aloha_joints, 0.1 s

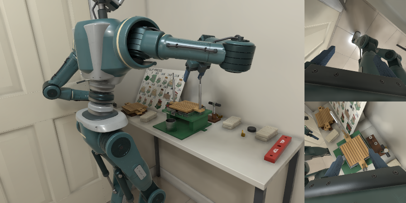R joints 64 68 -65 126 -87 63 -17, 397 -166 1040, 19 53 -82, 94 -33 0, 74. L joints -49 19 2 124 -159 76 -156, 119 270 716, -3 -11 -99, 29 -95 9, 110. Torso joints 453. Base. Camera -377 -803 1239, 59 75 -30, 77 -63 -7
[-0.848, 0.333, 0.043, 2.168, -2.768, 1.323, -2.722, 1.00, 1.125, 1.194, -1.128, 2.202, -1.518, 1.105, -0.301, 0.67, 0.453, 0.000, 0.000, 0.000]

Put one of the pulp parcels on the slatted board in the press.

[-0.848, 0.333, 0.044, 2.168, -2.767, 1.323, -2.723, 1.00, 1.249, 1.012, -1.145, 2.274, -1.673, 1.285, 0.139, 0.67, 0.453, 0.000, 0.000, 0.000]
